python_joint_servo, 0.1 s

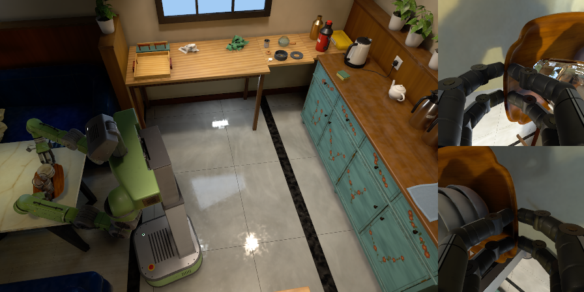R joints 46 52 38 3 96 -157 122, 516 -486 893, 3 58 -81, -4 -81 -58, 0, tips 19 -3 144, 18 13 145, -18 13 145, -18 -3 144. L joints -32 24 64 16 62 -102 153, 539 -236 893, -2 -58 -82, -4 -82 58, 0, tips 18 3 144, 18 -14 145, -18 -13 145, -18 3 144. Torso joints 603. Base. Camera -80 845 2312, -24 -59 -77, -93 38 0
right.servo_j([0.795, 0.900, 0.666, 0.061, 1.682, -2.740, 2.134])
right.gripper.move(0.000)
right.move_thumb(0.019, -0.003, 0.144)
right.move_index(0.018, 0.013, 0.145)
right.move_middle(-0.018, 0.013, 0.145)
right.move_ring(-0.018, -0.003, 0.144)
left.servo_j([-0.556, 0.412, 1.124, 0.271, 1.085, -1.786, 2.677])
left.gripper.move(0.000)
left.move_thumb(0.018, 0.003, 0.144)
left.move_index(0.018, -0.014, 0.145)
left.move_middle(-0.018, -0.013, 0.145)
left.move_ring(-0.018, 0.003, 0.144)
torso.move(0.603)
base.move(0.000, 0.000, 0.000)

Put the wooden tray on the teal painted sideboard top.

right.servo_j([0.793, 0.898, 0.677, 0.056, 1.685, -2.741, 2.136])
right.move_thumb(0.019, 0.011, 0.136)
right.move_index(0.017, -0.017, 0.128)
right.move_middle(-0.019, -0.018, 0.127)
right.move_ring(-0.019, 0.020, 0.129)
left.servo_j([-0.560, 0.413, 1.127, 0.271, 1.084, -1.786, 2.681])
left.move_thumb(0.019, -0.010, 0.137)
left.move_index(0.018, 0.015, 0.130)
left.move_middle(-0.018, 0.016, 0.128)
left.move_ring(-0.018, -0.021, 0.129)
base.move(-0.052, -0.004, 0.077)
